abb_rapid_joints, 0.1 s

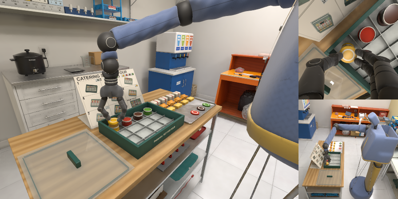R joints 86 14 -109 91 -70 -5 -62, 742 40 92, 0 0 -100, -66 -75 0, 33, tips 0 -26 176, 15 29 178, -15 29 178. Torso joints 867. Base. Camera 132 407 471, 65 -66 -37, -71 -71 3
MoveAbsJ [86.0,14.3,-109.2,90.7,-70.0,-4.7,-62.1], vmax, fine, tool0;
g_MoveTo 32.8;
Set_thumb [0.0,-26.5,176.4];
Set_index [15.2,28.5,178.3];
Set_middle [-15.2,29.1,178.0];
Set_torso [867.5];
Set_base [0.0,0.0,0.0];

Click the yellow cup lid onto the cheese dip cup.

MoveAbsJ [85.1,14.1,-109.6,89.7,-69.2,-5.3,-62.8], vmax, fine, tool0;
g_MoveTo 17.9;
Set_thumb [0.0,-7.4,168.8];
Set_index [15.2,11.7,173.3];
Set_middle [-15.2,13.2,173.1];
